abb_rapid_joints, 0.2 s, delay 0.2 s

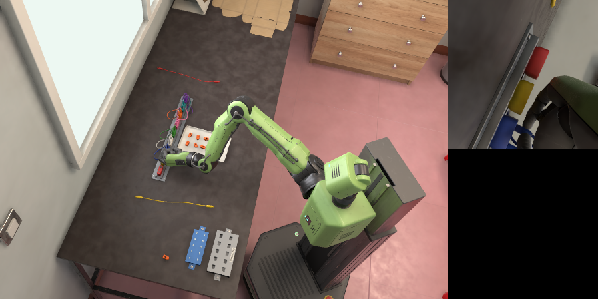R joints -53 123 108 -69 66, 508 -569 50, 15 -95 -28, 98 17 -5, 0, tips 17 39 106, 18 61 109, 7 45 62, -11 43 55. Torso joints 497. Base. Camera 748 426 1669, -25 -48 -84, -93 36 7
MoveAbsJ [-53.2,122.8,107.7,-68.7,66.2], vmax, fine, tool0;
g_MoveTo 0.0;
Set_thumb [17.0,38.8,106.0];
Set_index [18.1,61.4,108.5];
Set_middle [6.6,45.2,62.5];
Set_ring [-10.8,42.9,55.3];
Set_torso [496.7];
Set_base [0.0,0.0,0.0];

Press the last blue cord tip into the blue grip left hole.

MoveAbsJ [-53.3,122.8,107.6,-68.6,66.2], vmax, fine, tool0;
g_MoveTo 10.5;
Set_thumb [17.0,30.2,106.5];
Set_index [17.2,65.2,107.6];
Set_middle [6.6,43.9,71.9];
Set_ring [-9.7,40.8,63.0];
